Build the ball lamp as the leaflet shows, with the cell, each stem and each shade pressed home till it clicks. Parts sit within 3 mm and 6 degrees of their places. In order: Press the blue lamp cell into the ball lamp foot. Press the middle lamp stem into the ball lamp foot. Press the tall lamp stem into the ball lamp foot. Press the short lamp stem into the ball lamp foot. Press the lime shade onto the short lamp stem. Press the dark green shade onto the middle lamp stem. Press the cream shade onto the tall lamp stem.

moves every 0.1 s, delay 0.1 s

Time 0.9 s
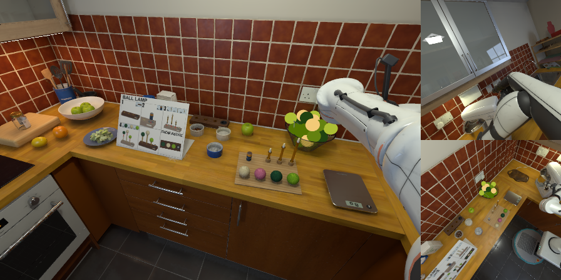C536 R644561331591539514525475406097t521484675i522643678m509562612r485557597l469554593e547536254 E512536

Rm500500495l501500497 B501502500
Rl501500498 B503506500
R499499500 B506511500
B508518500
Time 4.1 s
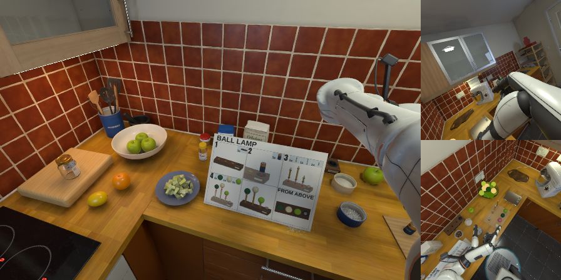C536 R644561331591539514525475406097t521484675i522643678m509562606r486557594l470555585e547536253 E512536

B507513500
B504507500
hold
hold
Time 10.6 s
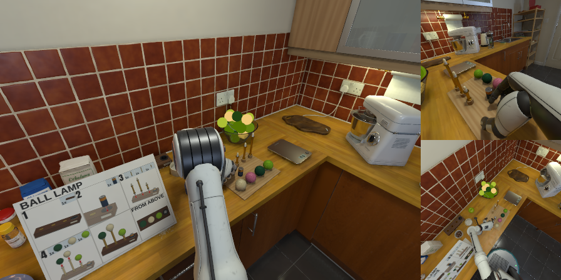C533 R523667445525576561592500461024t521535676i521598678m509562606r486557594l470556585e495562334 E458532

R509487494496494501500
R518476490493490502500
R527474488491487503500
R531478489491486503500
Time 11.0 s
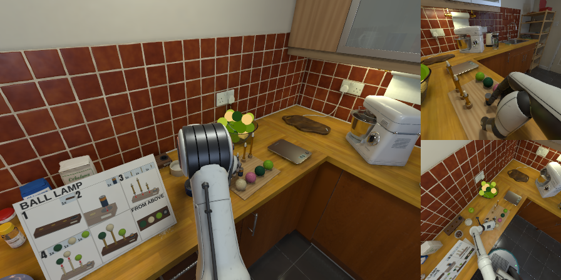C533 R528661443517580557596499472024t521535676i521598678m509562606r486557594l470556585e498557329 E458532

R533482490490486502500
R530488492491487501500
R522502500493491501500
R513517507496495500500
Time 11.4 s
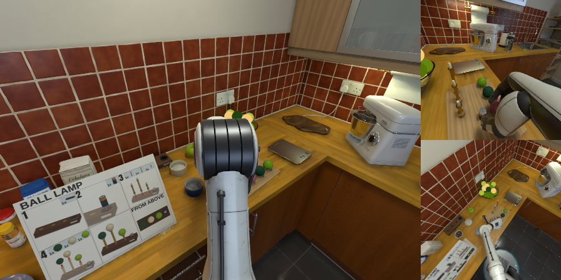C532 R540656439504588547600500492024t521535676i521598678m509562606r486557594l470556585e507549318 E458532

R506521510
R502519508500500500500
R500514506
R500511504
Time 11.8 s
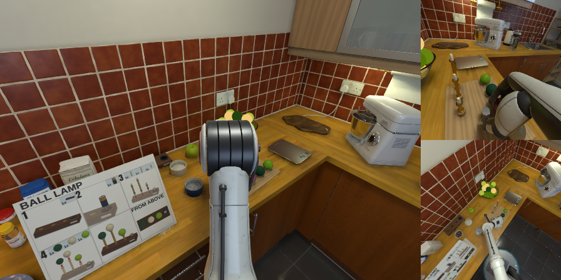C533 R543665443502589545600500495024t521535676i521598678m509562606r486557594l470556585e509552324 E458532

R500506502
hold
hold
R499498499
R498497500
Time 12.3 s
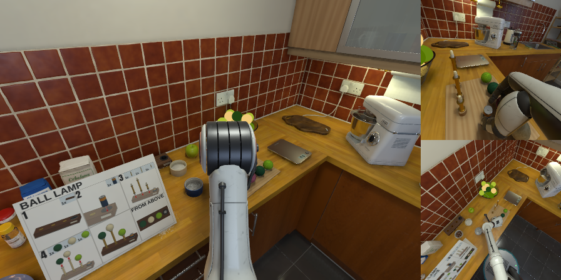C533 R543667444502589545600500495024t521535676i521598678m509562606r486557594l470556585e509554326 E458532

hold
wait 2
Rt500505500i500494500
hold
Rt500505500i500494499
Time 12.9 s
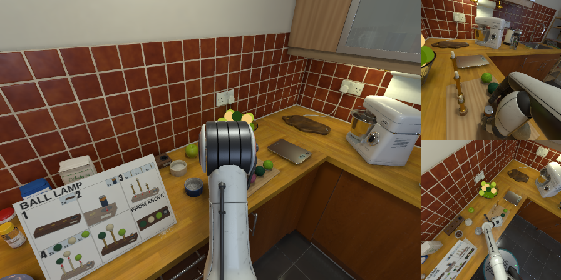C533 R542667444502589545600500495022t521536676i521597678m509562606r486557594l470556585e509554326 E458532

Rt500504500i500494499
Rt500503500i500495500
Rt500504500
Rt500504500i500496500
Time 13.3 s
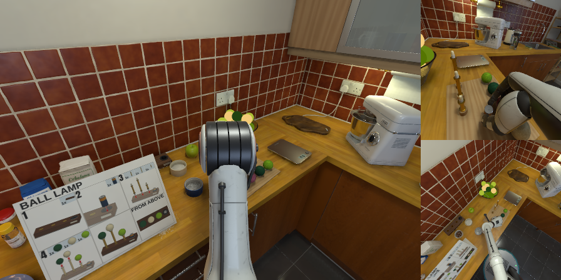C533 R542667444502589545600500495012t521541676i522589678m509562606r486557594l470556585e509554326 E458532

Rt500499500i501495500
Rt500503499i500496499
Rt501512497i502490497m500500496r500500497l500500497
Rt502521494i503484494m500499495r500500496l501500496
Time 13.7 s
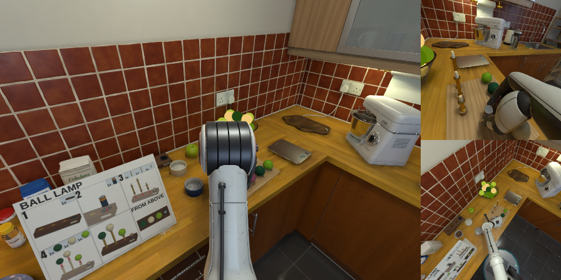C533 R542667444502589545600500495011t521541677i522586678m509562606r486557594l470556585e509554326 E458532

Rt502522493i503481493m500500495r500500496
R499495499t502522494i503480493m500500495r500500496l501501496
R499487499t502521494m500500495r500500496
R494481502500496500500m500500496r500500496l501501497
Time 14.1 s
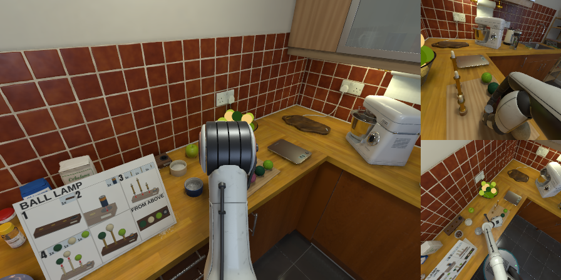C533 R542666444502589545600500495008t521544676i523585678m509562600r486557589l470556580e509554326 E458532

R487478506500492500500m500500496r500501496l500501497
R480480510499488501500m500500496r500501496l500501497
R474481513499484501500t503521494m500500496r500501496l500501497
R470482515500482501500m500501496r499501496l500501497
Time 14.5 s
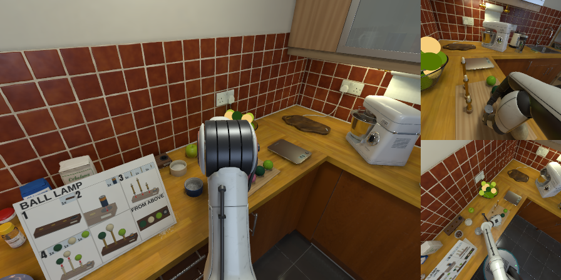C533 R537658447497590544600500506008t521545676i523585678m509562594r486558584l470558576e508551322 E458532

R469484515500482501500
R468485515500482501500m500502498r499502498l500501498
R467485515500482501500
R465485514500481502500
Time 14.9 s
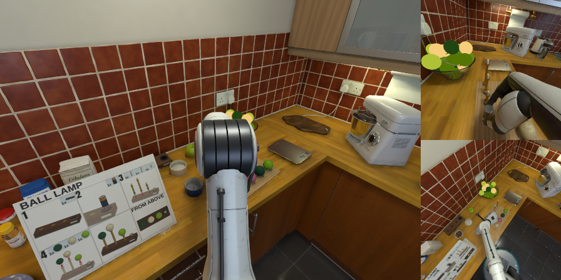C533 R522651454485590541594501533008t521545676i523585678m509563590r486559580l469559573e507550320 E458532

R464486514500481502500m500500499r500502499
R464487514500482501500
R463487514500482501500
R461488513500481501500
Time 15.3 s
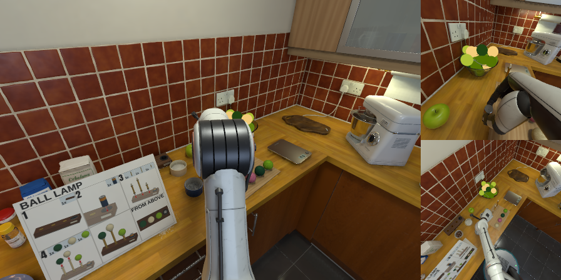C533 R506646461474590534582503557009t521545676i523585678m509564589r486561579l469559572e506550321 E458532

R459490513501481501500
R459493512501482502500
R460494512501482502500
R463497512501482501500
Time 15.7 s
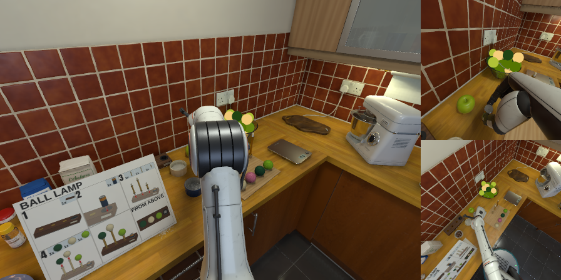C533 R488642467465590525563503578009t521545676i523585678m509564589r486561579l469559572e504553324 E458532

R464499512501483501500
R466502512501484502500
R467504513501484502500
R470507514501484502500
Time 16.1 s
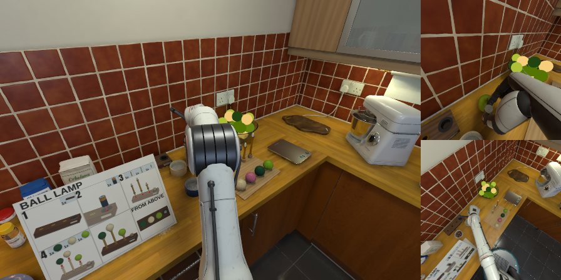C533 R472642472460590515541503591009t521545676i523585678m509564589r486561579l469559572e502558331 E458532

R472510515502483502500t504521494
R472514516502483502500
R472517516502483502500
R471520510502484503500
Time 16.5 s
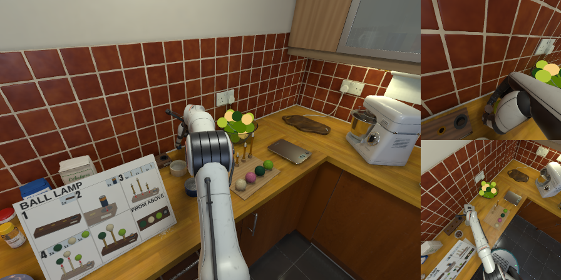C533 R459647479457590505516502599009t522545676i523585678m509564589r486561579l469559572e500569341 E458532

R470522502502487503500
R476516497502492502500
R488507496
hold
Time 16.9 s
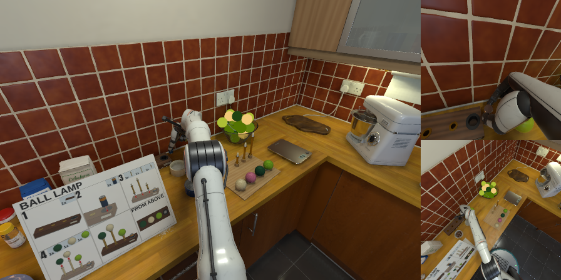C533 R447656480456590498497501600009t522545676i523585678m509564589r486561579l469559572e497580349 E458532

R501498499500500501500
hold
hold
hold
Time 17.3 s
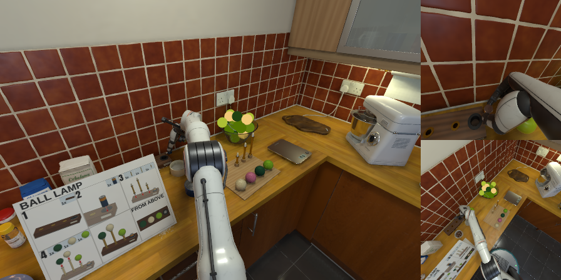C533 R446656480455589498496501600009t522545676i523585678m509564589r486561579l469559572e497580349 E458532

R493499494
R486499490
R484500489
R487502491501500500500
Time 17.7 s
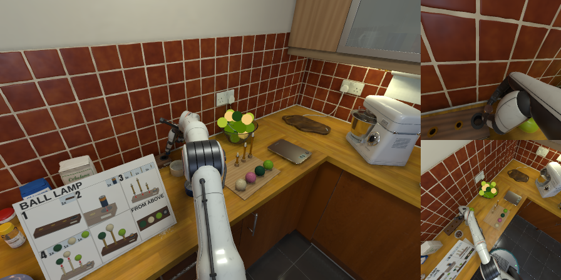C533 R443656479454589498496500600009t522545676i523585678m509564589r486561579l469559572e496578348 E458532

R490504492
R493504494
R496505496
R498506498
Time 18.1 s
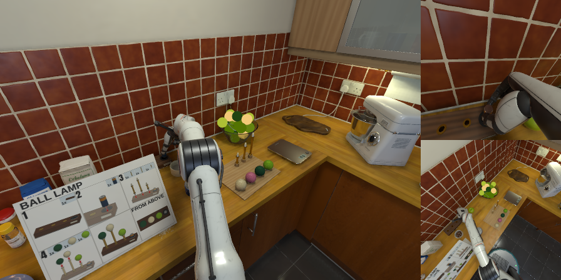C533 R438658476454589499496500600009t522545676i523585678m509564589r486561579l469559572e494576346 E458532

R500506498
R500505498500500501500
R500505499
R500505499
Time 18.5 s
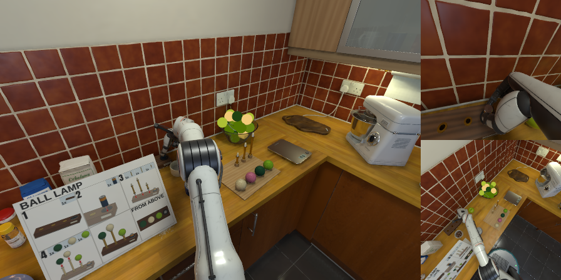C533 R438661476454589498496500600009t523545676i523585678m509564589r486561579l469559572e494577346 E458532

hold
hold
hold
R500503499t504529490i504473490
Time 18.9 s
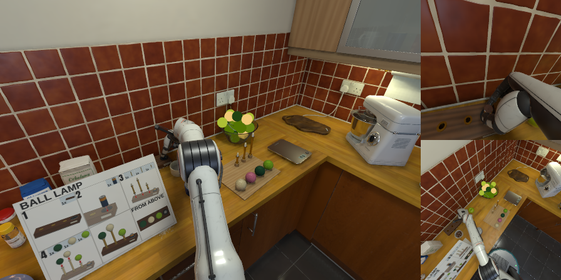C533 R438662476454589498496500600009t523545676i523585678m509564589r486561579l469559572e494578347 E458532

R500507499t504531489i504471488
R500510499t504532489
R500510499i505471488
R500510499
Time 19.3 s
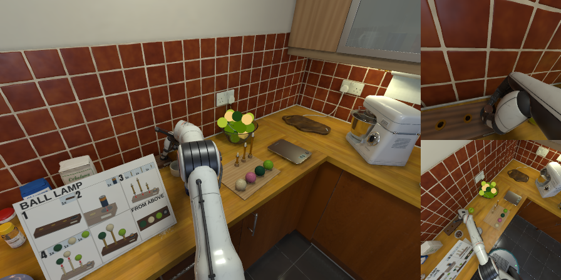C533 R438665476454589498496500600008t523544676i522585678m509564589r486561579l469559572e494579347 E458532

R500514499
R499517499
R499520499t500532488i505471488
R499521499
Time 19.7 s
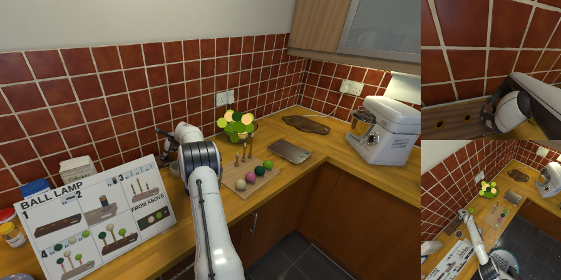C532 R438666477453588499496499600009t525544677i522584677m509564589r486561579l469559572e494579349 E458532

R499520499
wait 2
R499517498
R499514498
R499511498
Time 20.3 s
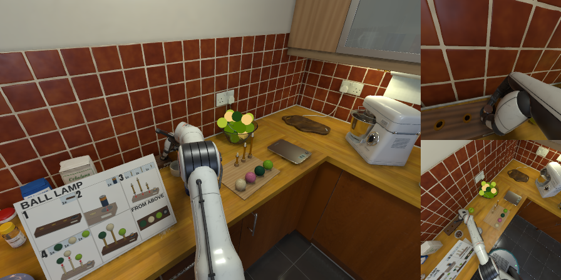C532 R438666477453588499496499600009t525543676i523583677m509564589r486561579l469559572e494580349 E458532

R499509498
R499507499
R499504499
R499502498
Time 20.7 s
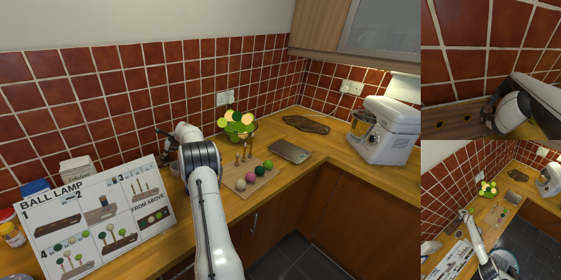C532 R438666476453588499496499600009t525543676i523583677m509564589r486561579l469559572e494579348 E458532

R500500498
R500499499
hold
hold
R500497499
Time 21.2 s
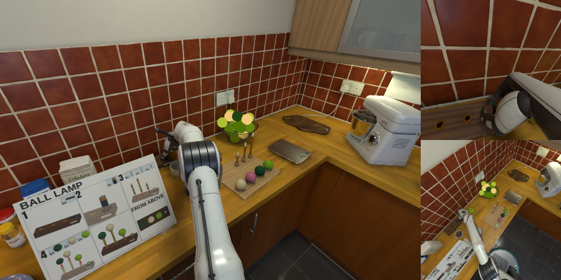C533 R438666476454589499496500600009t524543676i522583677m509564589r486561579l469559572e494579348 E458532

R500494499
hold
R500494499
Rt502532489
hold
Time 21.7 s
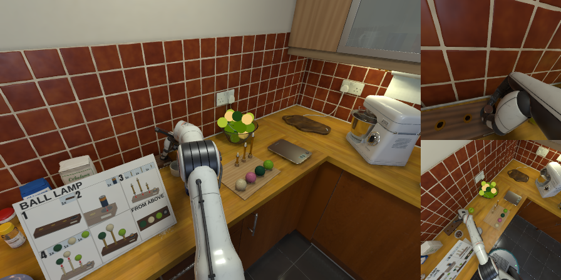C533 R438666475454589499496500600009t523543676i522584677m509564589r486561579l469559572e494579347 E458532

hold
Rt502525493i504478492
R501497499t500508498i501492498
Rt500499500i500501500
Rt500499500
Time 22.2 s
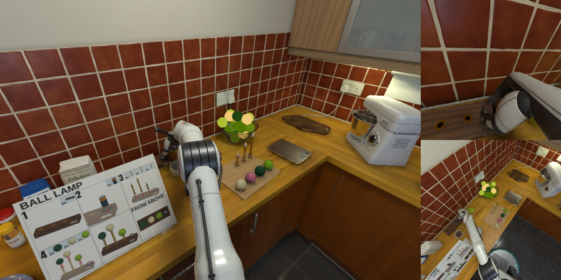C533 R438665476454589499496500600010t523543677i522585678m509564589r486561579l469559572e494578347 E458532

Rt501499499i500501499
Rt501499500i500502500
R500501498t500496499i499507500m500499502r500499502l500499502
Rt499492500i499511501m500500503
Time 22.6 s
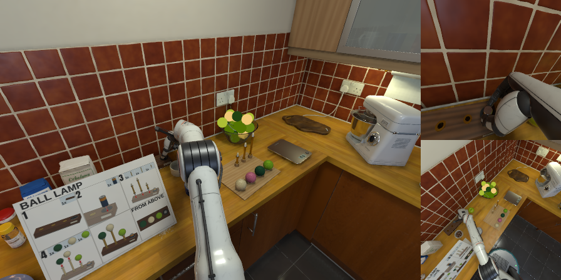C533 R438665476454589499496500600014t523540677i522587677m509564589r486561579l469559572e494578347 E458532

Rt498495500m500498510r500497508l501497507
Rm500499506r500498506l501498504
Rt499501500i500502500m499499510r500496506l501498508
Rm499500507r500498505
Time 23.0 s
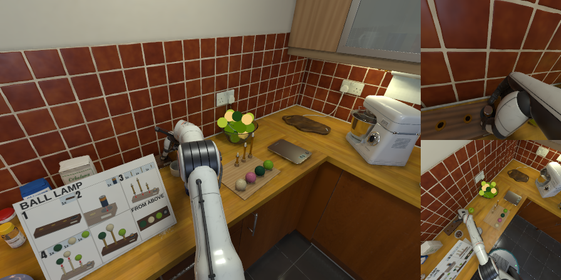C533 R438665476454589499496500600024t521534676i521597678m509562597r486558587l469556578e494578347 E458532

R500500499m500500507l501499505
Rr500500503
R501499499r500501502
R504493499r500501502l500500501
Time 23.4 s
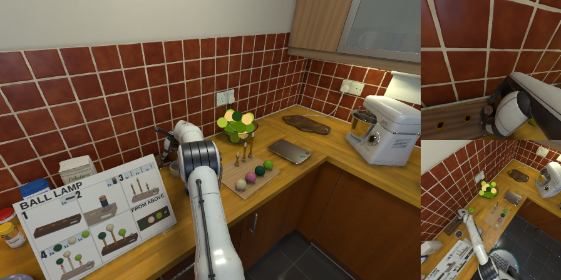C533 R438665476454589498496500600024t521535676i522599678m509561605r486556592l470555584e494579347 E458532

R508486499r500501502
R514478498500501501500
R521475496500503501500
R533477493500505503500
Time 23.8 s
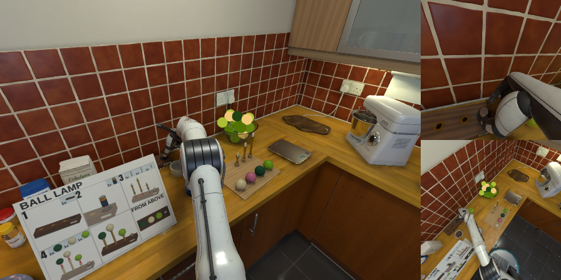C533 R442659476453588499498499600024t521535676i522599678m509562605r486557594l469555585e496576346 E458532

R543482489499507506500
R550487487499509507500
R551490485499510507500
R552493484499511507500
